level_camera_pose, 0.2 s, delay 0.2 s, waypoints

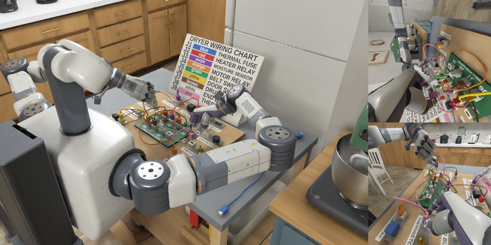R 22 720 961, -42 80 -42, -70 0 71, 3, tips 16 35 124, 16 61 125, 7 45 62, -10 43 56, -22 42 51. L -133 637 1076, 54 64 54, -71 0 70, 4, tips 16 -32 124, 16 -59 125, 7 -44 66, -10 -42 58, -21 -41 53. Base. Camera 789, -1 57 82, 100 2 0
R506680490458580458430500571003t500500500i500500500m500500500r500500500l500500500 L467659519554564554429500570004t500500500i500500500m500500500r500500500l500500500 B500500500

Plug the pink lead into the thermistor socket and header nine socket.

R506682490456580459431499572001t502512497i501488496r500499500 L467659519554565553430500571000t500494498i501506498r499499499 B500501500
